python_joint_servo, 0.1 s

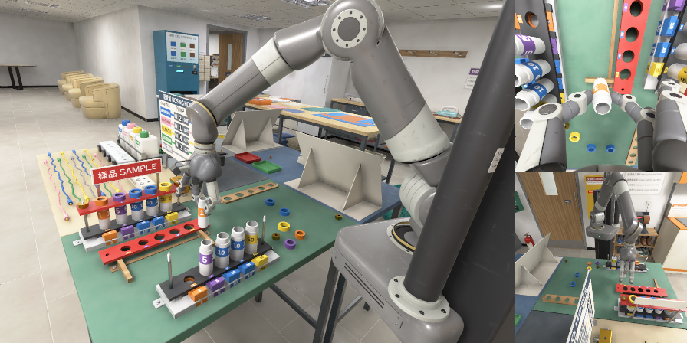R joints -60 32 -15 97 -7 59 5, 450 424 936, 4 1 -100, 94 35 4, 26, tips 0 -25 175, 30 107 171, 0 25 178, -30 95 176. Torso joints 725. Base. Camera -275 549 1347, 86 -35 -37, -35 -94 8
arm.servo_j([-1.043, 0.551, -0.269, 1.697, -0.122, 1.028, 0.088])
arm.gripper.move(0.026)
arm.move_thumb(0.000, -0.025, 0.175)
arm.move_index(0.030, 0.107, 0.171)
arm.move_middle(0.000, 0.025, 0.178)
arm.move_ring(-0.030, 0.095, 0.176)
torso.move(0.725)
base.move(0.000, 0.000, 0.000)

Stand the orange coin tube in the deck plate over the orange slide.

arm.servo_j([-1.140, 0.544, -0.255, 1.701, -0.135, 1.034, 0.199])
arm.gripper.move(0.012)
arm.move_thumb(0.000, -0.015, 0.172)
arm.move_index(0.030, 0.108, 0.170)
arm.move_middle(0.000, 0.009, 0.172)
arm.move_ring(-0.030, 0.095, 0.177)
